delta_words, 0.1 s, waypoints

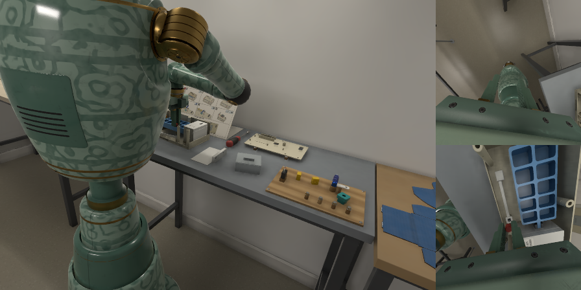R -154 382 1031, 1 100 -1, 57 0 82, 14. L -631 308 1031, 0 100 0, 93 0 38, 38. Base. Camera 1332, 3 42 91, 100 -7 0

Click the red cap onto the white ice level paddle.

R right 1 down 23 near 1 cw 1 close 14 L right 0 B500501500
